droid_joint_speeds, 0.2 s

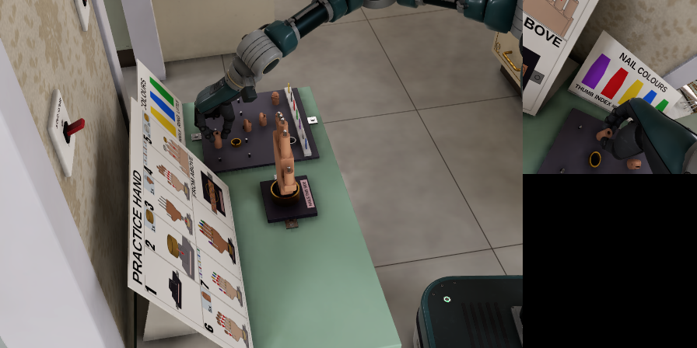R joints 89 35 -99 77 62 -55 53, 708 -137 36, 0 0 -100, 100 0 0, 10, tips 15 33 124, 24 58 126, 6 58 126, -10 40 65, -22 39 59. Torso joints 596. Base. Camera 527 902 905, 6 -72 -69, -100 -3 -6

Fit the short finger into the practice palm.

[0.01, 0.00, 0.00, 0.01, 0.00, -0.01, 0.00, 1.00, 0.002, 0.022, -0.009, 0.000, -0.013, -0.005, -0.001, -0.011, -0.004, 0.000, 0.000, -0.005, 0.002, 0.000, -0.008, 0.000, 0.000, 0.000, 0.00]
